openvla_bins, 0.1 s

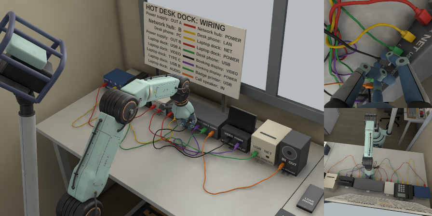R 105 80 1834, 16 70 70, 64 -61 46, 25, tips 0 28 102, 16 6 149, -15 6 149. Base. Camera 1179, -7 -81 -58

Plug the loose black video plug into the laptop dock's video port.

128 128 128 128 128 128 17 128 128 128 128 128 128 128 128 128 128 128 128
